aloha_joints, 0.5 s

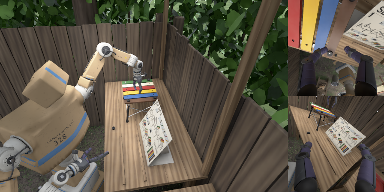R joints 21 39 -38 141 -41 -17 126, 274 1 292, 23 95 -22, 91 -13 39, 126, tips 0 -74 146, 0 74 147. L joints -13 147 -36 96 -25 49 -101, 274 606 322, 0 0 -100, 81 -59 0, 45, tips 0 31 146, 0 -30 147. Torso joints 506. Base. Camera 730 -491 1151, -27 75 -60, 94 35 1
[-0.236, 2.560, -0.628, 1.667, -0.437, 0.855, -1.759, 0.35, 0.000, 0.031, 0.146, 0.000, -0.030, 0.147, 0.366, 0.677, -0.669, 2.453, -0.716, -0.291, 2.192, 1.00, 0.000, -0.074, 0.146, 0.000, 0.074, 0.147, 0.506, 0.000, 0.000, 0.000]

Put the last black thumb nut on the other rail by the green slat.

[-0.189, 2.486, -0.504, 1.711, -0.635, 0.856, -1.636, 0.36, 0.000, 0.031, 0.146, 0.000, -0.030, 0.147, 0.368, 0.676, -0.670, 2.454, -0.717, -0.293, 2.194, 1.00, 0.000, -0.074, 0.146, 0.000, 0.074, 0.147, 0.506, 0.000, 0.000, 0.000]
